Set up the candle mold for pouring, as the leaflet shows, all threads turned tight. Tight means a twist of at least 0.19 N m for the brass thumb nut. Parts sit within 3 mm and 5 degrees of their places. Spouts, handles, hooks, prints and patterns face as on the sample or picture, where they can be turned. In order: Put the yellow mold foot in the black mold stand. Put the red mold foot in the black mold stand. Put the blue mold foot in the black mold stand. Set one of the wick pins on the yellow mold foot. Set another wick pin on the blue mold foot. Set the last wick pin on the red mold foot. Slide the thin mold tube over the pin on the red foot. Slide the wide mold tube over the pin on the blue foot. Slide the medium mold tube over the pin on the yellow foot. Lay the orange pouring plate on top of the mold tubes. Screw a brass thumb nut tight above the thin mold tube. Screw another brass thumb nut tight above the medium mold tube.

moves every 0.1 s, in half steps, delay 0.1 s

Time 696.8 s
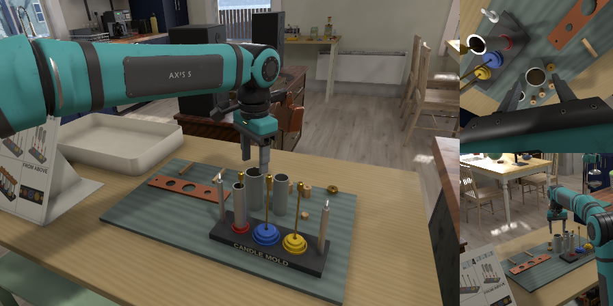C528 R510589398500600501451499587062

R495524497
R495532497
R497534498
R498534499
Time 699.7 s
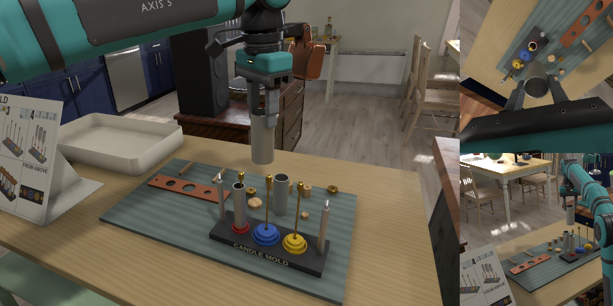C528 R512553379501600500454501589045

R498488490
hold
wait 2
R497496487
R499496475
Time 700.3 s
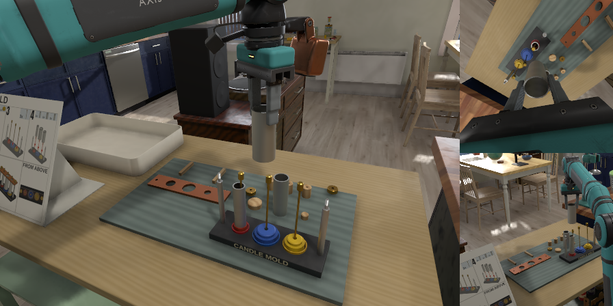C528 R512551377501600500454500589045

R501500455
R502504445
R501516446
R501530455
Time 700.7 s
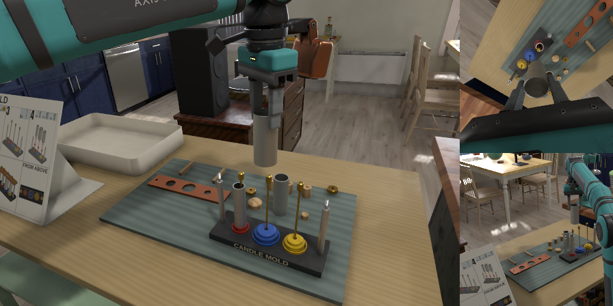C528 R513552372500600500454500589045

R500544473
R498554486
R496570491
R495588493
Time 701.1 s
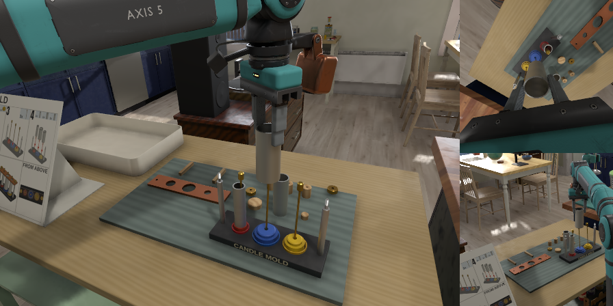C528 R513558367500600500454500589045

R495604493
R495608493
R494602495
R494590495
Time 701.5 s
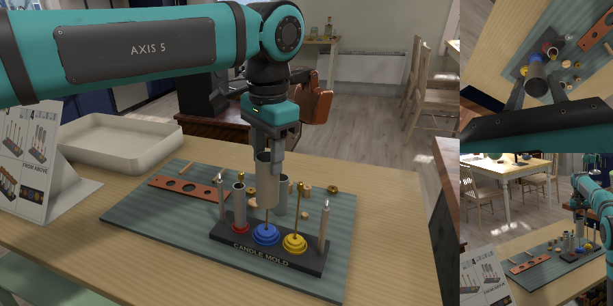C528 R513573366500600500454500589045

R496572495
R496556498
R498542499
R498532499
